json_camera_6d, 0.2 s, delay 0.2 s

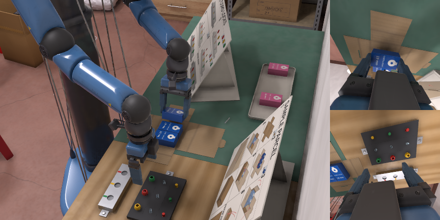R -59 167 1232, 6 76 65, -36 62 -70, 94. L 32 4 1468, -5 90 44, 93 20 -30, 74. Base. Camera 1012, -6 -76 -65
{"right": {"position": [-0.059, 0.167, 1.232], "rotation": [0.932, 0.187, -0.311, -0.357, 0.623, -0.696], "gripper": 0.094}, "left": {"position": [0.032, 0.004, 1.468], "rotation": [0.360, -0.396, 0.845, 0.931, 0.202, -0.303], "gripper": 0.074}, "base": [0.000, 0.000, 0.000]}

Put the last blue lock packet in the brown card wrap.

{"right": {"position": [-0.059, 0.166, 1.232], "rotation": [0.932, 0.187, -0.311, -0.357, 0.622, -0.697], "gripper": 0.094}, "left": {"position": [0.035, 0.021, 1.487], "rotation": [0.310, 0.001, 0.951, 0.932, 0.197, -0.305], "gripper": 0.068}, "base": [0.000, 0.000, 0.000]}
